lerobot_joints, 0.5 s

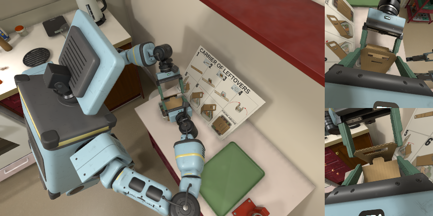R joints -52 110 73 118 -27 21 -71, 509 -164 114, 35 89 -31, 93 -36 1, 99. L joints 113 -2 -59 67 -82 86 -43, 516 -146 157, -22 -60 -77, -94 34 0, 99. Torso joints 355. Base. Camera 199 -505 868, 28 40 -87, 78 -62 -4
{"right_j1.pos": -52.2, "right_j2.pos": 110.1, "right_j3.pos": 73.0, "right_j4.pos": 118.4, "right_j5.pos": -26.8, "right_j6.pos": 21.1, "right_j7.pos": -71.5, "right_grip.pos": 90, "left_j1.pos": 113.1, "left_j2.pos": -1.8, "left_j3.pos": -59.1, "left_j4.pos": 66.9, "left_j5.pos": -82.4, "left_j6.pos": 86.3, "left_j7.pos": -42.8, "left_grip.pos": 90, "t1.pos": 355.1, "forward.pos": 0.0, "left.pos": 0.0, "turn_left.pos": 0.0}

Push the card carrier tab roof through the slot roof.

{"right_j1.pos": -52.2, "right_j2.pos": 110.0, "right_j3.pos": 72.0, "right_j4.pos": 117.8, "right_j5.pos": -19.0, "right_j6.pos": 21.5, "right_j7.pos": -79.4, "right_grip.pos": 88, "left_j1.pos": 113.2, "left_j2.pos": -3.2, "left_j3.pos": -59.8, "left_j4.pos": 66.2, "left_j5.pos": -83.0, "left_j6.pos": 85.7, "left_j7.pos": -42.3, "left_grip.pos": 88, "t1.pos": 353.3, "forward.pos": 0.0, "left.pos": 0.0, "turn_left.pos": 0.0}
